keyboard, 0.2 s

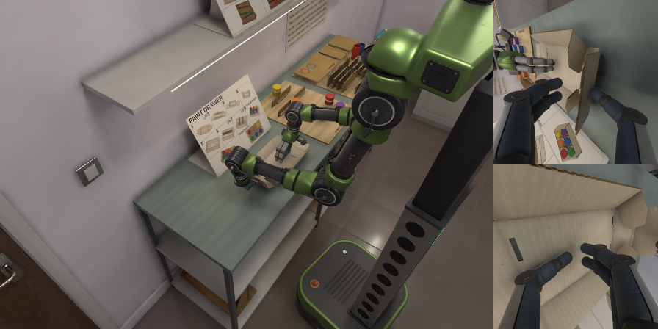R 135 1179 1119, -39 77 -50, -45 -64 -62, 12, tips 0 -14 143, 12 15 147, -12 15 147. L 21 1126 970, 45 67 59, -41 74 -53, 42, tips 0 31 146, 12 -28 146, -12 -28 147. Base. Camera 2062, -1 74 68, 100 2 0

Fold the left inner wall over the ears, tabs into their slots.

R> z34 L> a2 f3 s3 x2
